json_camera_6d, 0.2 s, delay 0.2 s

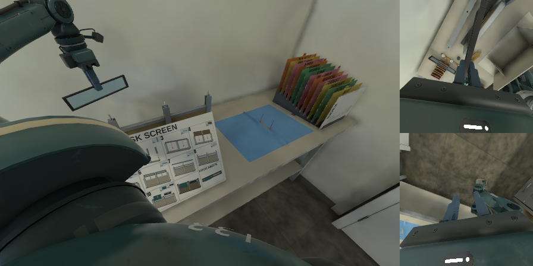R 442 301 82, 0 75 67, -42 60 -68, 34. L -366 -167 514, 3 71 70, 79 41 -45, 8. Base. Head 41 42. Camera 569, 0 -74 -67
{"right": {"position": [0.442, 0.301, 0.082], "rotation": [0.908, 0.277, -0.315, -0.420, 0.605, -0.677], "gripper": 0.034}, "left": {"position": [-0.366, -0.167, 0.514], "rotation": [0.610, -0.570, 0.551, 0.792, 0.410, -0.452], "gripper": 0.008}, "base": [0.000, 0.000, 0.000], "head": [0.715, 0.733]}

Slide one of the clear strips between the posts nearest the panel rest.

{"right": {"position": [0.442, 0.301, 0.082], "rotation": [0.908, 0.278, -0.314, -0.419, 0.605, -0.677], "gripper": 0.034}, "left": {"position": [-0.276, -0.166, 0.560], "rotation": [0.863, -0.386, 0.324, 0.501, 0.577, -0.645], "gripper": 0.005}, "base": [0.000, 0.000, 0.000], "head": [0.714, 0.733]}
